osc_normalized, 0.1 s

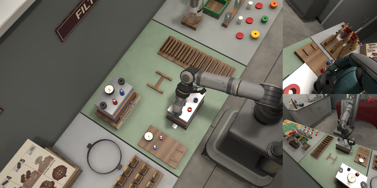R 412 281 931, 0 -1 -100, -4 100 -1, 24, tips 12 20 104, 19 57 105, 3 56 105. Base. Camera 220 682 2215, 28 -28 -92, -83 -56 -8

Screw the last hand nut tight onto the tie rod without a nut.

[0.000, 0.000, 0.000, 0.005, 0.001, -0.166, 0.77, 0.000, 0.000, 0.000, 0.000, 0.000, 0.000, 0.000, 0.000, 0.000, 0.000, 0.000, 0.000]
